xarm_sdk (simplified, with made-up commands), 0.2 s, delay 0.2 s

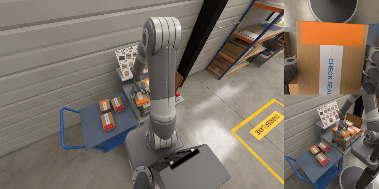R 447 -50 343, -18 3 -98, 5 100 2, 108, tips 0 -69 176, 30 63 178, 0 63 178, -30 63 178. Base. Camera 5 126 1079, 51 -23 -82, -42 -91 0
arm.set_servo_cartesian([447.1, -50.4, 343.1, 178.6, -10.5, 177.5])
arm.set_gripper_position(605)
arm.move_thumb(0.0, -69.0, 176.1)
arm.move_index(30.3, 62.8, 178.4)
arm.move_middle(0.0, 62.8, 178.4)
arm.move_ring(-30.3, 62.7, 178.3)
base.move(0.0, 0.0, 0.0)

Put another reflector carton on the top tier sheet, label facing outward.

arm.set_servo_cartesian([443.9, -87.1, 304.7, 179.0, -10.9, 182.9])
arm.set_gripper_position(524)
arm.move_thumb(0.0, -47.2, 176.8)
arm.move_index(30.3, 48.9, 178.4)
arm.move_middle(0.0, 48.0, 178.4)
arm.move_ring(-30.3, 48.0, 178.3)
